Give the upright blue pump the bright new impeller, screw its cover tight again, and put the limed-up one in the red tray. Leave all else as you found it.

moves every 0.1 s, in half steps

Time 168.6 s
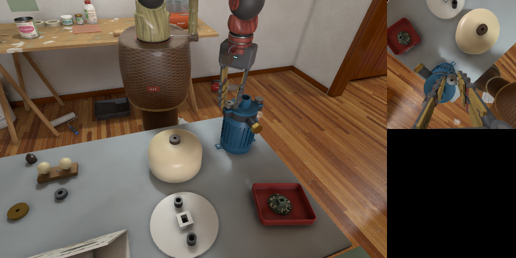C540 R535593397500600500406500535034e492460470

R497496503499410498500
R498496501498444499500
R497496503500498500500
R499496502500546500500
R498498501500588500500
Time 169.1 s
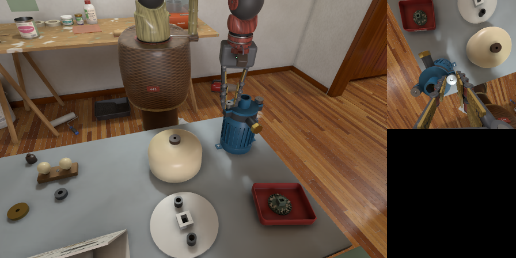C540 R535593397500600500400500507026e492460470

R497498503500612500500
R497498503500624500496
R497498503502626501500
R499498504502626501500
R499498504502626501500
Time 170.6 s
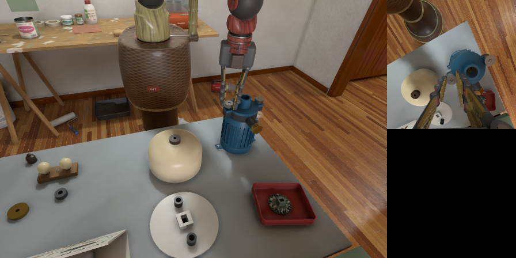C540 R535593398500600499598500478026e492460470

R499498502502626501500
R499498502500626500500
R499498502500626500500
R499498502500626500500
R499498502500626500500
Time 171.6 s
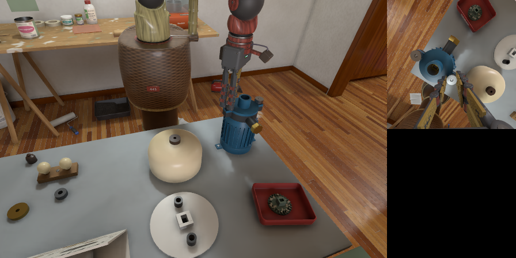C540 R535594398500600500442500418027e492460470

hold
hold
hold
hold
R499498504500452500500
R499498504500404500500
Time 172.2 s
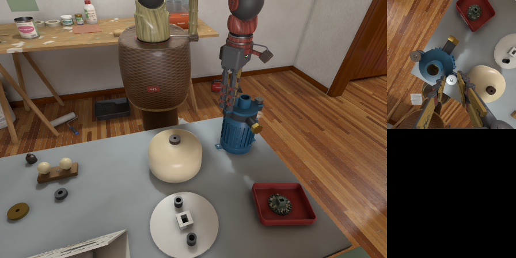C540 R535594397500600500443500418033e492460470

R498496501501378498500
R498496501499376498500
R496496501499376498500
R495496503500376500500
R496496499500376500500
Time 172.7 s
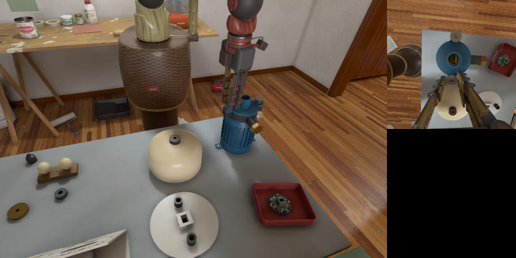C540 R535594397500600500554500416033e492460470

R497496497500376500500
R498496499498376499500
R499496502498376499500
R498496508500376500500
R497496510500376500500
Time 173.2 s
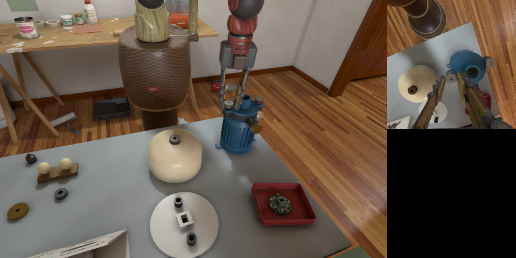C540 R535594397500600500599500511033e492460470

R495496509501374498500
R494496505501374498500
R496498501500376500500
R498498501498376499500
R502496501498376499500
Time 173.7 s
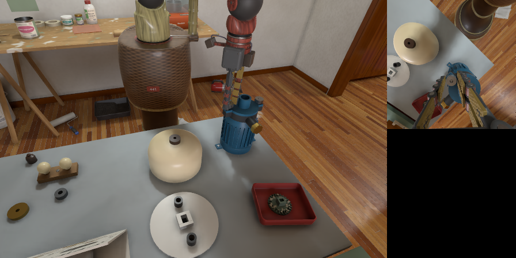C540 R534594398500600500545500589033e492460470

R502496501501376498500
R502496501500376500500
R500496500498376499500
R498496501498374499500
R497496503501376498500
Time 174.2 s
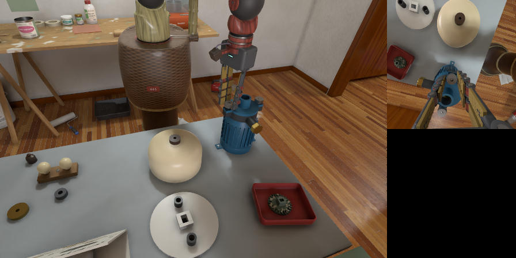C540 R535594397500600500432500573033e492460470

R497496503501376498500
R498496501500380500490
R498496501498406499500
R499496502498442499500
R497496503500494500500
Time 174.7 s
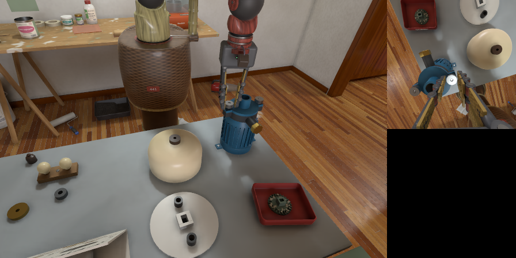C540 R535594397500600500400500493033e492460470

R497496503500542500500
R498498501500582500500
R499498502500606500500
R499498502500618500500
R499498502500620500496
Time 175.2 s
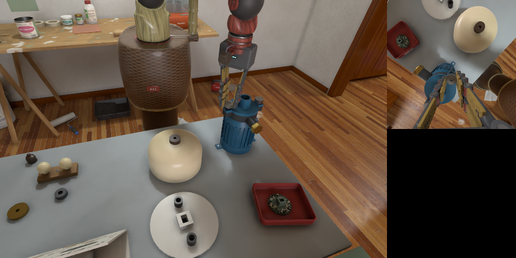C540 R535594398500600500419500559026e492460470

R499498502500620500500
R498498501500618500500
R498498501500618500500
R498498501500618500500
R497498503500620500500
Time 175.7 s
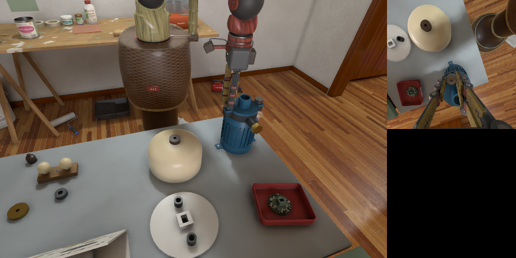C540 R535594397500600499512501599026e492460470

R499498504500620500500
R499498504502618501500
R499498504502618501500
R499498504500620500500
R499498504500620500500
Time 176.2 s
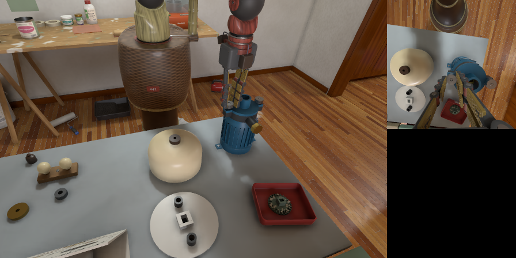C540 R535594397500600500592500538026e492460470

R499498504500618500500
R499498504500618500500
R499498504500620500500
R499498504500620500500
R499498504500618500500
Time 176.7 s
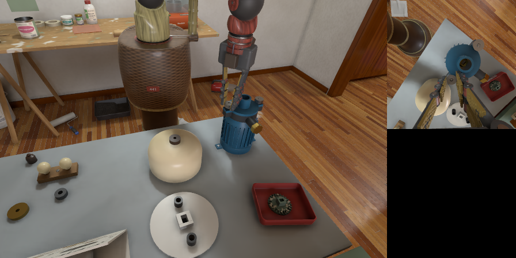C540 R535594397500600500579500438026e492460470

R499498504500618500500
R499498504500620500500
R499498504500620500500
R499498504500618500500
R499498502500614500510
